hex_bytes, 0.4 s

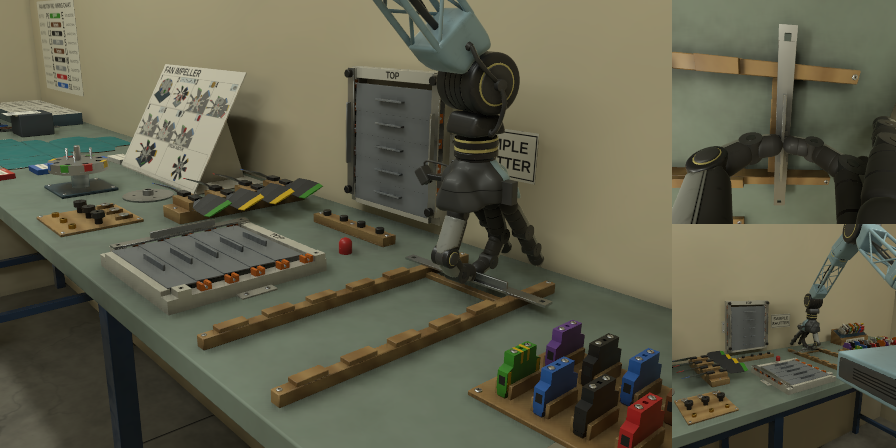R 199 352 908, 5 100 4, 76 -6 65, 0, tips 0 -14 157, 30 116 164, 0 9 160, -30 113 167. Camera 1225, 0 29 96, 100 0 0

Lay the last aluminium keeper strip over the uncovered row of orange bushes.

8008067A9800800800FFF8008008008007A783980080080080079883F
